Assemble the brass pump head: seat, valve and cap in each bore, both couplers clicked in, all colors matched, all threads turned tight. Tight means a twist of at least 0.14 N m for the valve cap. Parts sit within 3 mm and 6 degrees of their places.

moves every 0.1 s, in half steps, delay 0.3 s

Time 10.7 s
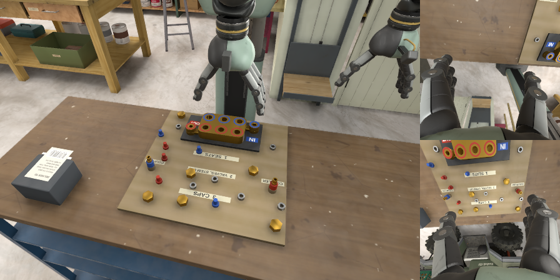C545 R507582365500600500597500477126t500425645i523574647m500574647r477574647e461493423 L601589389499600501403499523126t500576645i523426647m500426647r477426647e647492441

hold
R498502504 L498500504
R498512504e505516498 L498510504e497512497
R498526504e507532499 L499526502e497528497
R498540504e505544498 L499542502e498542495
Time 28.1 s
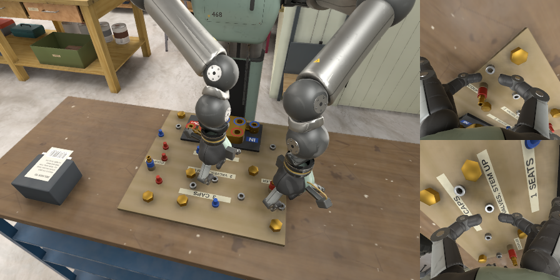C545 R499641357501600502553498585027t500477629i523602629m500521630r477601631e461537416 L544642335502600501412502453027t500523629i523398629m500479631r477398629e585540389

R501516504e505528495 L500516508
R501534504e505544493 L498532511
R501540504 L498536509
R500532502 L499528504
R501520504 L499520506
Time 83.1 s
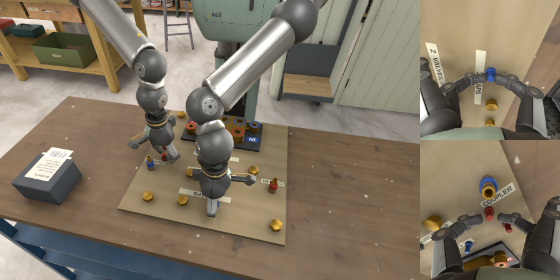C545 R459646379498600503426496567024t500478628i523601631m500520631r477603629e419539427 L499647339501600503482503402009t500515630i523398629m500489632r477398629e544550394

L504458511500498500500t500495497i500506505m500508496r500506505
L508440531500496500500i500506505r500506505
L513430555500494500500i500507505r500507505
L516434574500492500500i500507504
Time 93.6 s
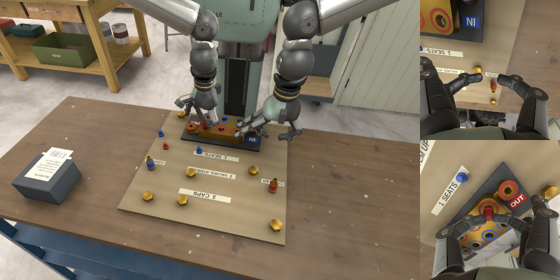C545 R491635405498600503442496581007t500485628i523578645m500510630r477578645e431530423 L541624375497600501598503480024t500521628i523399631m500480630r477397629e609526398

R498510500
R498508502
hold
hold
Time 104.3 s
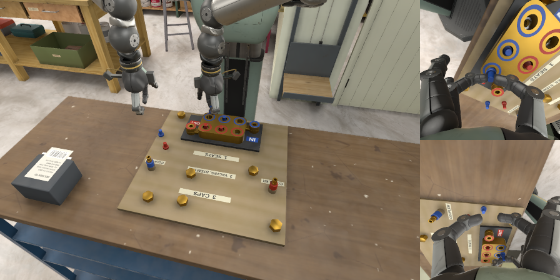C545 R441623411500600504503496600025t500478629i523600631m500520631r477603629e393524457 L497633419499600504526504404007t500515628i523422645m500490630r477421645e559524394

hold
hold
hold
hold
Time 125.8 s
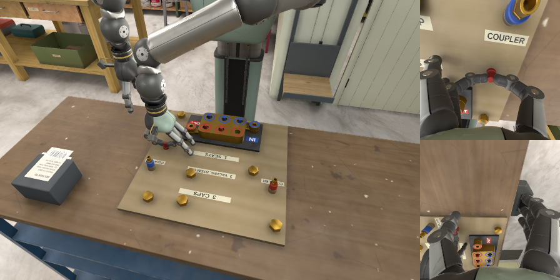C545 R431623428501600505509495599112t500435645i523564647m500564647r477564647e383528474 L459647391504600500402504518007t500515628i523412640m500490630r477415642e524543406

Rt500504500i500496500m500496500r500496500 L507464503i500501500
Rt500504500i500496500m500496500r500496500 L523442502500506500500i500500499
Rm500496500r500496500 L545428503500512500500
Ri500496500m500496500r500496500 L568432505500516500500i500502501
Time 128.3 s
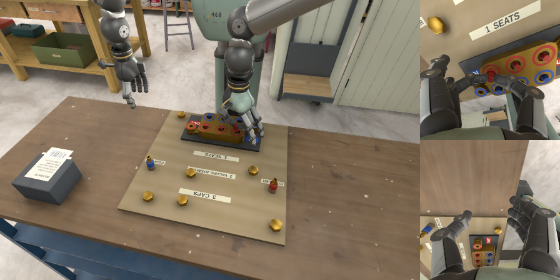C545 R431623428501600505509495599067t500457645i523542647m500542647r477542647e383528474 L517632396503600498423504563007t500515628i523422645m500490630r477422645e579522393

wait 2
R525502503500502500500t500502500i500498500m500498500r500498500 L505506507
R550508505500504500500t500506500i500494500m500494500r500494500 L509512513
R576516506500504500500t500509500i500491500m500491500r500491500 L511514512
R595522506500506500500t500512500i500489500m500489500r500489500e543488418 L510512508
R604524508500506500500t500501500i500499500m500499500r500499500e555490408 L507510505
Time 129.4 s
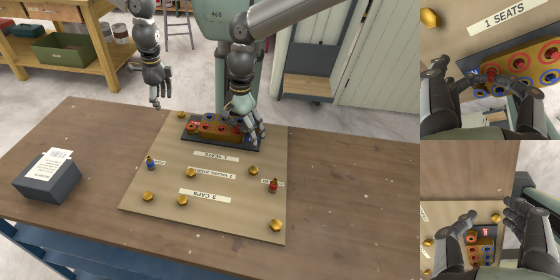C545 R457629429500600505515495599051t500465645i523534647m500534647r477533647e396526451 L519636398503600498423504563007t500515628i523422645m500490630r477422645e579524392

R523528504t500502500i500499500m500499500r500499500 L500510502
R509518502t500505499i500497499m500497499r500497499
Rt500501500i500499500m500499500r500499500 L500500502
Rt500504499i500498499m500498499r500498499
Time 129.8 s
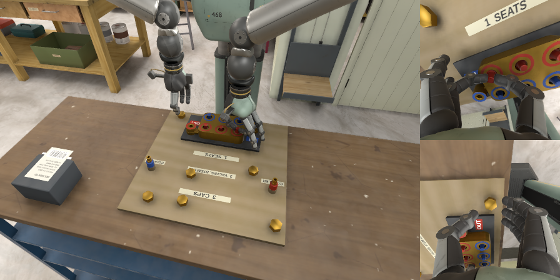C545 R468636430501600505517495598042t500470645i523529647m500529647r477529647e405530440 L519639398503600498423503563007t500515628i523422645m500490630r477422645e579526392

Rt500500501i500499500m500499500r500499500
Rt500500501i500499500
Rt500499500
hold
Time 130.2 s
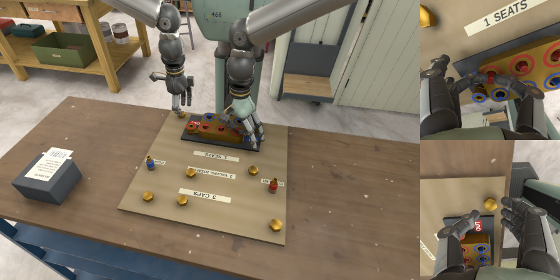C545 R468637430501600505517495598038t500472645i523528646m500527646r477527646e405530440 L519639398503600498423504563007t500515628i523422645m500490630r477422645e579526392

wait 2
R500498502
R498498502
L498500502
hold
L500498502
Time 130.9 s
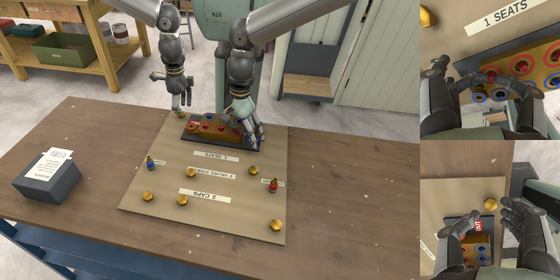C545 R468637430501600505517495598038t500471645i523527646m500527646r477527646e405530440 L519639398503600498423503563007t500515628i523422645m500490630r477422645e579526392

hold
R500502502 Lt500497499m500506497
R501514504500490500500 Lt500499499m500502499
R501526506500480500500 Lt500501500m500499500
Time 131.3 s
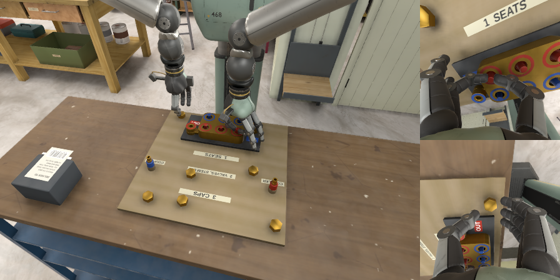C545 R468637430501600505517495598038t500471645i523527646m500527646r477527646e405530440 L519639398503600498423504563007t500515628i523422645m500490630r477422645e578526392

R501530504500482500500
R500524502500490500500 Lt500501500
R501518504500494500500 Lt500501500m500499500
R501510504 Lt500503500m500497500
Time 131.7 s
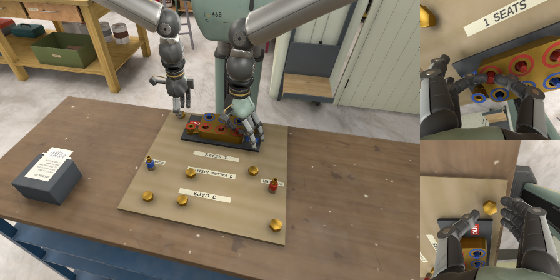C545 R468642430500600505507495600038t500471645i523527646m500527646r477527646e405534438 L519639398503600498423504563010t500516629i523422645m500488631r477422645e578526392

L501492504t500508500i500492496m500491499r500492496
L502484502t500502500i500488494m500497500r500487493
L503472495500496500500t500503500i500486492m500496500r500486492
L505462485500490500500t500504500i500487492m500495500r500487491
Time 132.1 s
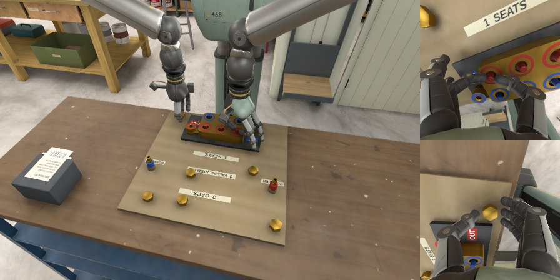C545 R468645430500600505504495600038t500471645i523527646m500527646r477527646e406536437 L519639399503600498423504563015t500519629i523421644m500485630r477421645e578526392

L510460459500480500500t500508500i500488492m500492500r500488491
L518466435500468500500t500508500i500491493m500491500r500490493
L520476425500464498500i500493495
L520484423500464498500i500497497r500497497
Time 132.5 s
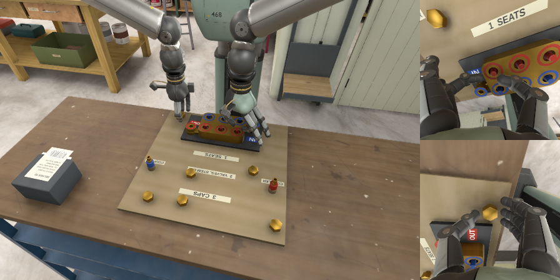C545 R468645430500600505504495600038t500471645i523527646m500527646r477527646e406536437 L520632394503600498418504557026t500523628i523405635m500479630r477404635e582522393

L518488425500464500500
R500500502 L520490425500462500500i500496496r500498498e502504498
L522494426500462498500t500500501r500496496
L520494425498462498500r500496496
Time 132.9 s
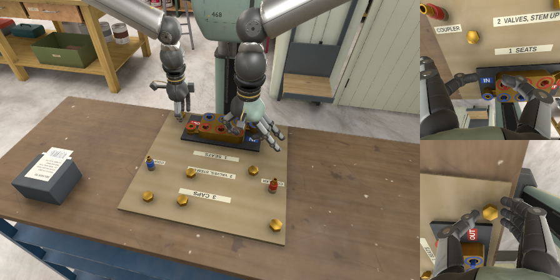C545 R468645430500600505504495600038t500471645i523527646m500527646r477527646e406536437 L523628377504600499405504532038t500529628i523401632m500473631r477400632e586523394

L520498425498462500500
L520498425500464500500
L520500427500464498500
L518500425498462498500
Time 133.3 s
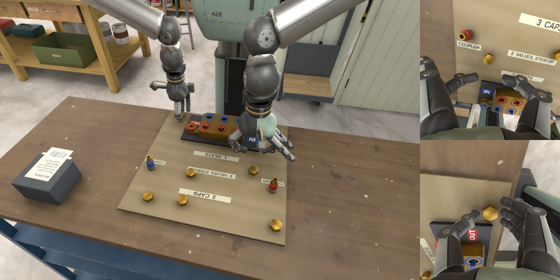C545 R468645430500600505504495600038t500471645i523527646m500527646r477527646e406536437 L528627360504600500400504504038t500529629i523401632m500473631r477401632e585524393

R500498502 L518504425498462500500
L520504425500462500500r500496496
L520508427500464498500
L518512427498464498500
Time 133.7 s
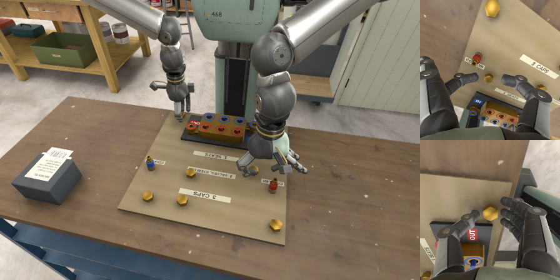C545 R468645430500600505504495600038t500471645i523527646m500527646r477527646e406536437 L532627343505600501403505475038t500529629i523401632m500473631r477401633e580529391

L518516433498468500500
L518520444500472500500r500496496
L511524463500482498500
L505526483498490498500
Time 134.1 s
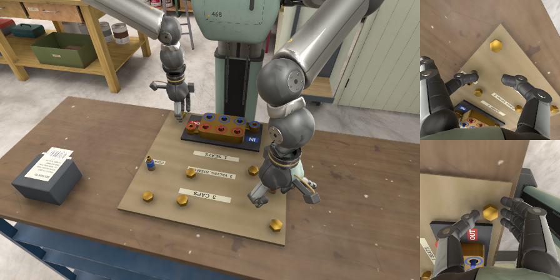C545 R468645430500600505504495600038t500471645i523527646m500527646r477527646e406536437 L535630327504600503413505451038t500529629i523401632m500473631r477401633e568538389

L504516497
Lr500496496
hold
L503498504
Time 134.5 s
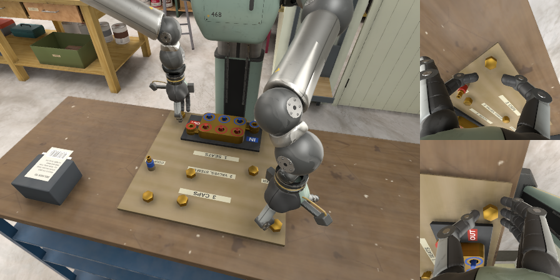C545 R467645430500600505504495600038t500471645i523527646m500527646r477527646e406536437 L536635322505600504418506443038t500529629i523401632m500473631r477402633e559546389

hold
Lr500496496
hold
hold
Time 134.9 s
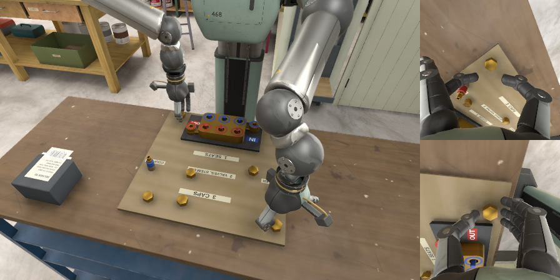C545 R468645430500600505504495600038t500471645i523527646m500527646r477527646e406536437 L537635321505600503418506443038t500529629i523401632m500473631r477402633e559546389

hold
Lr500496496
L503498507
hold
L503498507
Lr500496496
hold
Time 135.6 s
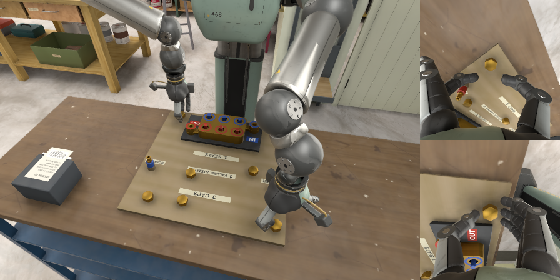C545 R468645430500600505504495600038t500471645i523527646m500527646r477527646e406536437 L537635322505600503418506443038t500529629i523401632m500473631r477402634e560546389

Li500498498r500495495
Lt500505506i500501501m500495506r500499499
Lt500517514i500510507m500480514r500507505
Lt500531517i500518511m500464516r500513509
Lt500538512i500522512m500460510r500519510
Lt500528505m500473503r500512506
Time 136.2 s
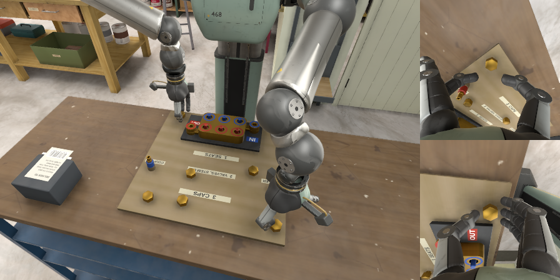C545 R468645430500600505504495600038t500471645i523527646m500527646r477527646e406536437 L537635322505600503418506443043t500531632i523402634m500470634r477404634e560546389

Lt500520498m500487499
Lr500504500
Lt500506498r500503500
Rt500501500i500499500m500499500r500499500
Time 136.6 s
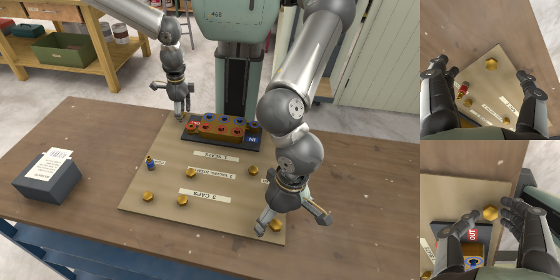C545 R468645430500600505504495600038t500471645i523527646m500527646r477527646e406536437 L537635322505600503418506443122t500568647i523424646m500428647r477423646e560546389

Rt500505500i500495500m500495500r500495500
Rt500508500i500492500m500492500r500492500
Rm500494500r500494500
Rt500503499i500499500m500499500r500499500
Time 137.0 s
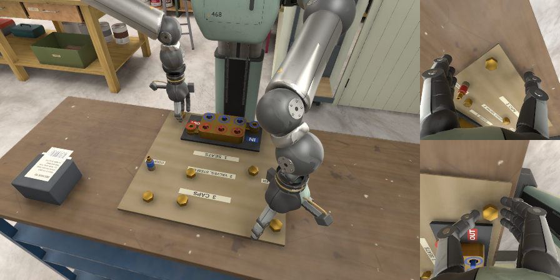C545 R468645430500600505504495600036t500472645i523526646m500526646r477526646e406536437 L537635322505600503418506443126t500576645i523425647m500427647r477426646e560546389

Rt500507498i500497499m500497499r500497499
Rt500508497i500496499m500496499r500496499 Lt500498500i500502500m500502500r500502500
Ri500496499 Lt500497501m500501500r500502501
Rt500506499m500495499 Lt500494502i500503501m500503501r500504501
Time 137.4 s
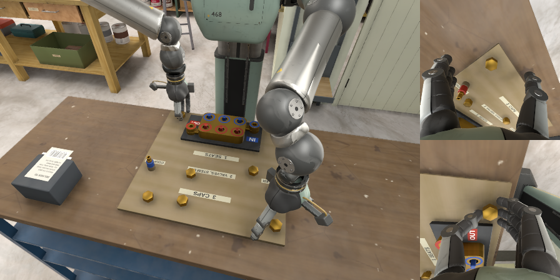C545 R468645430500600505504495600026t500478644i523521646m500522646r477521646e406536437 L537635322505600503418506443126t500576645i523425647m500427647r477426646e560546389

Rm500493499 Lt500499500i500502500m500501500r500501500
R502496502i500499500m500493498r500499500 Lt500497501m500502501r500502501
R502478502500498500500i500498500m500492498r500498500 Lt500501499i500500499m500500499r500500499
R504458497500488500500 Lt500497499i500503499m500503499r500504499
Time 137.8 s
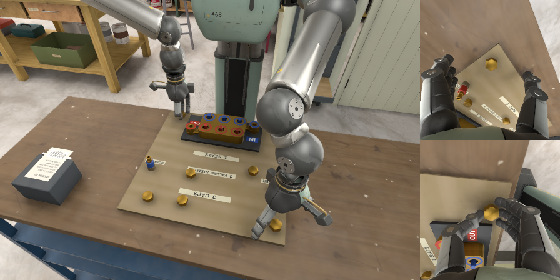C545 R468645430500600505504495600023t500481644i523517645m500522647r477517645e406536437 L537635322505600503418506443125t500572646i523428647m500429647r477430647e560546389

R512440488500460500500t500506498e515450505 Lt500497499i500504499m500504499r500504499
R524436479500430500500i500499500m500491498r500499500e530442496 Lt500496500i500505500m500505500r500505500
R530446474500414500500e539452488 Lt500497500i500505500m500505500r500504500
R531458472500408500500e540464486 Lt500497500i500505500m500505500r500505500
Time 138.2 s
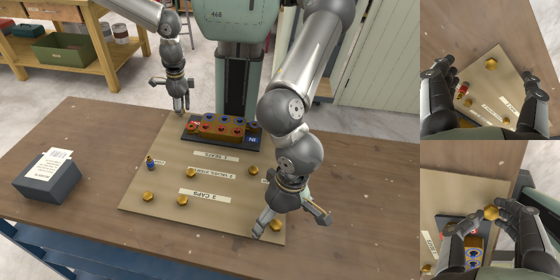C545 R469637429500600505490495599023t500481644i523516645m500522647r477515645e407529438 L537635322505600503418506443120t500570645i523432646m500432646r477433646e560546389

R529472470500408500500e540472484 Lt500497500i500505500m500505500r500504500
R529478470500406500500e540476484 Lt500497499i500505500m500504500r500504500
R529482472498404498500e540478486 Lt500497499i500504500m500504500r500504500
R530486474498406498500 Lt500496500i500505500m500505500r500505500
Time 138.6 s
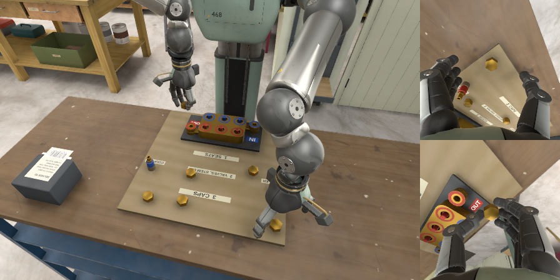C545 R475628422496600504431494572023t500481644i523515645m500522647r477515645e415520436 L537636322505600503418506443110t500566645i523438646m500438647r477438646e560546389

R529488472500404500500 Lt500496500i500504500r500505500
R529490472500406500500 Lt500495500i500505500m500505500r500505500
R529494472500406498500e533486492 Li500505500m500504500r500504500
R527496472498406498500 Lt500495500i500505500m500505500r500505500
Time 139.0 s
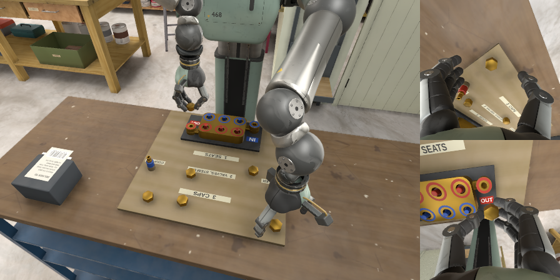C545 R481625416495600501400495508023t500481644i523515645m500522647r477515645e424516433 L537635322505600503418506443101t500562645i523443646m500443646r477443646e560546389

R527498472498406500500 Li500505500m500505500r500504500
R528500474500408500500 Lt500495500i500505500m500505500r500505500
R526506477500416500500 Li500504500m500505500r500505500
R521512480500430498500 Lt500494500i500505500m500505500r500505500
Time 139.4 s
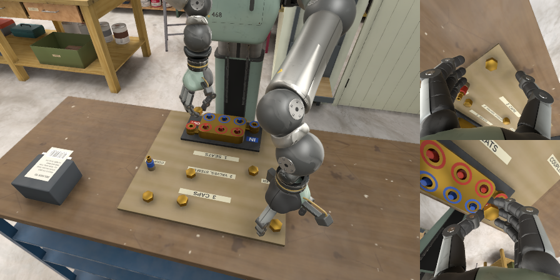C545 R487624409496600497419495442023t500481644i523515645m500522647r477515645e431513431 L537635322505600503418506443092t500557645i523449646m500448646r477448646e560546389

R512522488500456498500 Li500504500m500505500r500505500
R504528497e512510489 Lt500495500m500503500
R500518502498498500500e511508492 Lt500496500
Lt500496500
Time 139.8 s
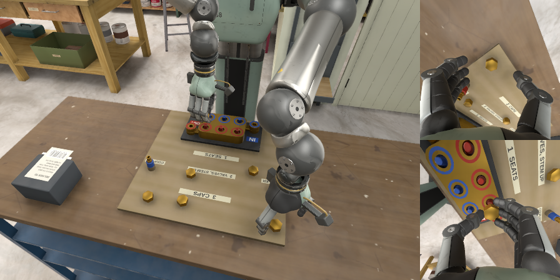C545 R492627404498600496457495410023t500481644i523515645m500522647r477515645e435514429 L537635322505600503418506443081t500553645i523454646m500454646r477454646e560546389

R499498504 Lt500499500
R499498504500500500500 Lt500497500i500503500m500503500r500502500
Lt500499500i500501500m500501500r500500501
Lt500498500i500501500r500501500
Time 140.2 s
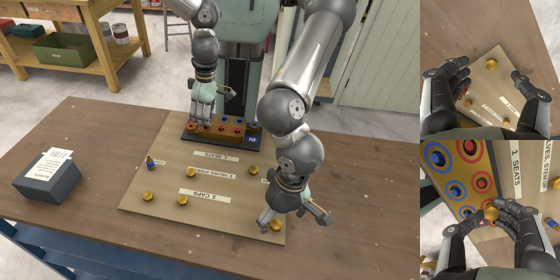C545 R492629404498600495458495409023t500481644i523515645m500522647r477515645e436514428 L537635322505600503418506443076t500549645i523455646m500455646r477456646e560546389

Lt500498500m500499500r500499500
hold
hold
hold
Rt500505499i500499500m500490497r500499500 L499498506
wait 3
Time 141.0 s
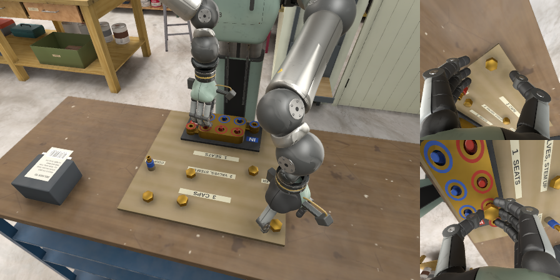C545 R492629404498600495458495409023t500481644i523515645m500522647r477515645e436514428 L537635322505600503418506443073t500547645i523456646m500456646r477456646e560546389

R498508502t500507498 Lt500498500i500502500m500502500r500502500
R496518503 Lt500495500i500504500m500504500r500504500
R497518505 Li500505500m500505500r500505500
R499512504 Lt500499500i500501500m500501500r500501500
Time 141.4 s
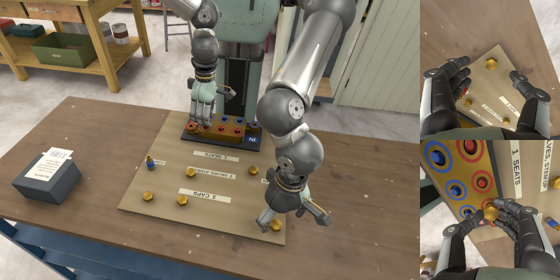C545 R492630404498600495458495409023t500481645i523514645m500521647r477514645e436515428 L537635322505600503418506443073t500546645i523456646m500456646r477456646e560546389

R500506502 Lt500496500i500502500m500502500r500502500
Lt500499500
Lt500498500
Lt500495500i500503500m500503500r500503500
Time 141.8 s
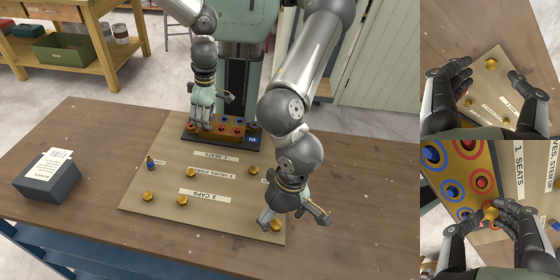C545 R491634405498600495458495409023t500481645i523514645m500521647r477514645e437517426 L537635322505600503418506443066t500543645i523460646m500459646r477459646e560546389

Lt500499500i500501500m500501500r500501500
R500498502
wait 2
R500498502500526500500 Lt500499500
R502498502500556500500 Lt500496500i500502500m500502500r500502500
R502498502500584500500 Lt500499500i500501500m500501500r500501500
